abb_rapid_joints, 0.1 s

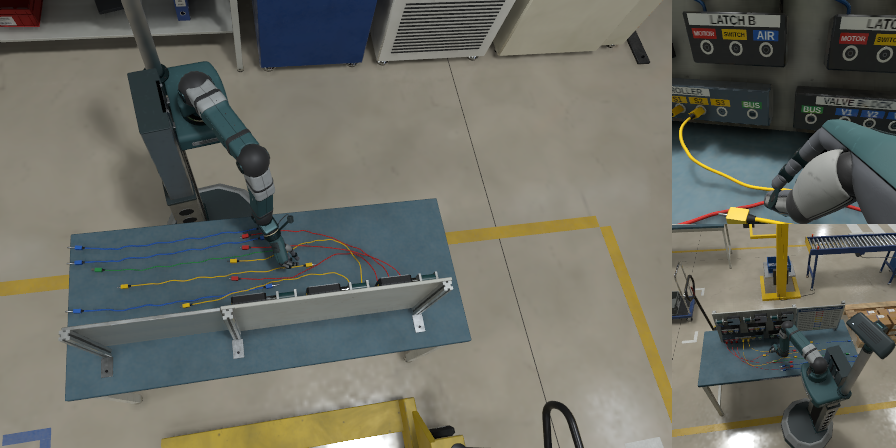R joints 72 76 105 -53 53, 267 -510 957, 58 -23 -78, -36 -93 1, 0, tips 15 38 124, 16 57 126, 6 44 74. Torso joints 936. Base. Camera 38 -1050 2802, 21 32 -92, 95 -30 11
MoveAbsJ [71.7,76.2,104.6,-52.6,53.0], vmax, fine, tool0;
g_MoveTo 0.0;
Set_thumb [14.9,37.6,124.3];
Set_index [15.9,56.5,126.0];
Set_middle [6.2,43.6,73.8];
Set_torso [936.1];
Set_base [0.0,0.0,0.0];

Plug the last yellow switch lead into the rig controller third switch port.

MoveAbsJ [70.9,80.3,99.7,-51.7,53.6], vmax, fine, tool0;
Set_thumb [14.9,37.8,124.3];
Set_index [15.5,56.4,126.0];
Set_middle [6.2,43.6,74.0];
